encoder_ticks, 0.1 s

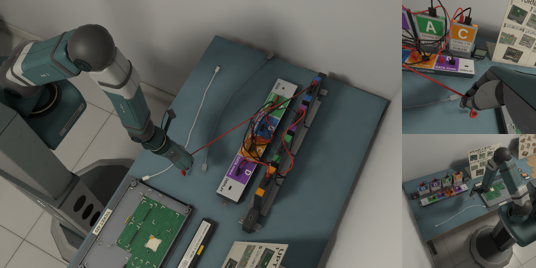R joints 78 46 134 -31 44, 180 -403 100, 42 4 -91, -38 -90 -22, 0, tips 15 42 125, 18 52 126, 7 45 65. Torso joints 768. Base. Camera -261 -808 1431, 36 28 -89, 49 -87 -7
2936,2567,3572,1698,2554,0,15,42,125,18,52,126,7,45,65,768,0,0,2048

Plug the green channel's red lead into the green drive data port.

2928,2569,3598,1673,2591,0,16,52,123,18,44,123,7,45,65,768,0,0,2048
